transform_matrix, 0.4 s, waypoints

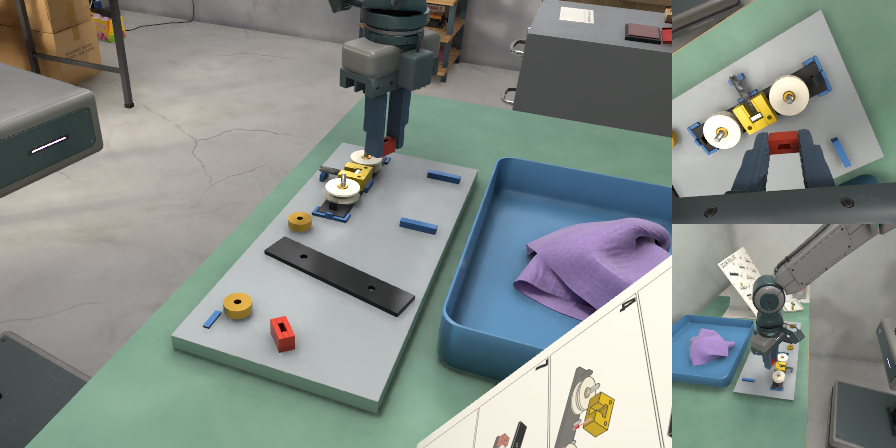R 558 297 73, 0 0 -100, 25 97 0, 25. Camera 844 -314 394, -41 73 -55, 86 51 3
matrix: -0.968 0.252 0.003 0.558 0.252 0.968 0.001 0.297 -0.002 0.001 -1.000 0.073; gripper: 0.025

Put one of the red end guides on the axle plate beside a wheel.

matrix: -0.501 0.866 0.003 0.534 0.866 0.501 -0.002 0.328 -0.003 0.001 -1.000 0.075; gripper: 0.014
